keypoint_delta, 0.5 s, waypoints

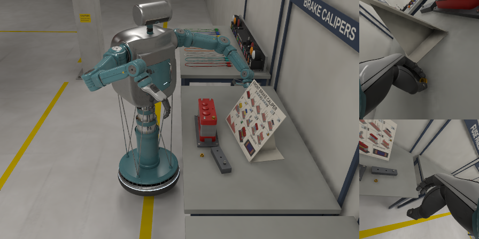R -83 756 1269, 0 100 0, 82 0 -57, 59, tips 15 10 125, 24 84 125, 6 84 125. L 442 1059 1829, 0 100 0, -15 0 99, 12, tips 15 -31 124, 24 -57 125, 6 -58 125. Base. Camera 1074, 1 53 85, 100 -1 0

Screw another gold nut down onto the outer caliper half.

R500500500503500497496500502t500501500i500500500m500499500 L500489500501499488498499512t500489498i499507499m500503498 B500499500
